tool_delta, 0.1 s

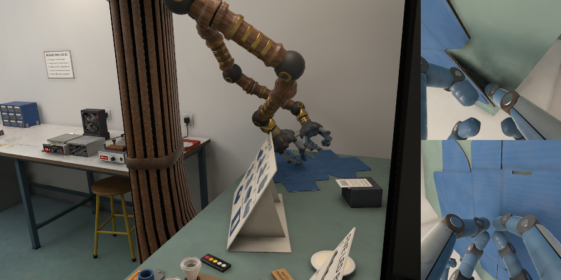R 401 579 1643, 67 74 2, -54 47 70, 12, tips 0 -16 179, 17 0 179, 0 16 179, -16 0 179. L 566 612 1840, 35 72 -60, -37 69 62, 15, tips 0 0 179, 34 0 132, 0 -35 132, -34 0 132. Base. Camera 629, -1 27 96, 100 5 0

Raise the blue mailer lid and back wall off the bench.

R528527469500501500499t500500499i500500500m500500500r501500500 L501500500503500500499t500499500i500500500m500500500r500500500 B500500500
